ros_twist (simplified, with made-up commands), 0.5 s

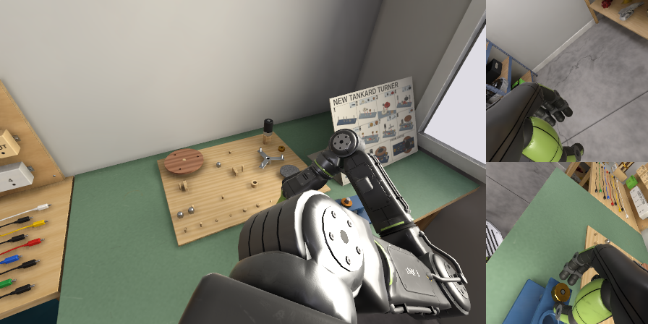R 52 -495 84, 1 3 -100, 80 59 2, 31, tips 14 25 124, 23 71 125, 6 71 125, -10 40 66, -21 39 60. L 221 533 284, 1 0 -100, -71 -71 -1, 41, tips 15 -19 124, 21 -75 125, 4 -75 125, -13 -75 121, -28 -76 109. Base. Head -70 40. Camera 47 -79 595, 26 -72 -64, -94 -34 0

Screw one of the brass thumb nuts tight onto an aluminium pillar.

right_twist: {linear: {x: -0.001, y: 0.000, z: -0.006}, angular: {x: 0.00, y: 0.00, z: 0.00}}
right_gripper: {position: 0.024}
right_thumb: {thumb_x: 0.005, thumb_y: 0.005, thumb_z: 0.001}
right_index: {index_x: 0.000, index_y: -0.016, index_z: 0.000}
right_middle: {middle_x: 0.000, middle_y: -0.018, middle_z: -0.001}
right_ring: {ring_x: 0.000, ring_y: 0.000, ring_z: 0.000}
right_little: {little_x: 0.000, little_y: 0.000, little_z: 0.000}
left_twist: {linear: {x: 0.000, y: 0.000, z: 0.000}, angular: {x: 0.00, y: 0.00, z: 0.00}}
left_gripper: {position: 0.040}
left_thumb: {thumb_x: 0.000, thumb_y: 0.000, thumb_z: 0.000}
left_index: {index_x: 0.000, index_y: 0.000, index_z: 0.000}
left_middle: {middle_x: 0.000, middle_y: 0.000, middle_z: 0.000}
left_ring: {ring_x: 0.000, ring_y: 0.000, ring_z: 0.000}
left_little: {little_x: 0.000, little_y: 0.000, little_z: 0.000}
cmd_vel: {linear: {x: 0.000, y: 0.000}, angular: {z: 0.000}}
head: {pan: 0.00, tilt: 0.00}
